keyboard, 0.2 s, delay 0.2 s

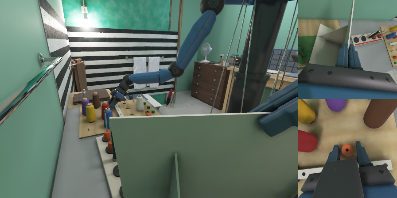R -259 412 920, -56 79 -25, -41 0 91, 44. L 153 90 168, -72 69 10, -4 -18 98, 7. Base. Camera 443, 1 36 93, 100 -2 0

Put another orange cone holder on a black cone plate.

R> x37 L> x7
